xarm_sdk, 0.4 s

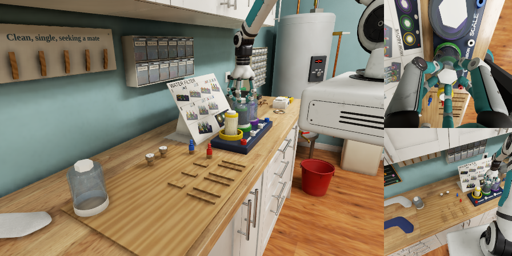R 587 -275 184, 0 0 -100, -78 62 0, 46, tips 0 -31 146, 30 -10 146, 19 25 146, -18 25 147, -30 -10 146. Base. Camera 20 645 416, 66 -68 -33, -72 -69 -3
arm.set_servo_cartesian([587.5, -274.6, 183.5, 179.8, -0.1, -128.4])
arm.set_gripper_position(249)
arm.move_thumb(0.0, -31.2, 146.3)
arm.move_index(30.1, -9.9, 146.3)
arm.move_middle(18.5, 25.3, 146.5)
arm.move_ring(-18.2, 24.9, 146.7)
arm.move_little(-30.1, -10.0, 146.4)
base.move(0.0, 0.0, 0.0)

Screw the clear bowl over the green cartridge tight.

arm.set_servo_cartesian([587.8, -274.2, 181.3, 179.8, -0.1, -130.9])
arm.set_gripper_position(178)
arm.move_thumb(0.0, -25.0, 146.3)
arm.move_index(24.2, -7.4, 146.4)
arm.move_middle(14.2, 19.3, 146.5)
arm.move_ring(-13.7, 18.7, 146.7)
arm.move_little(-23.6, -7.6, 146.5)
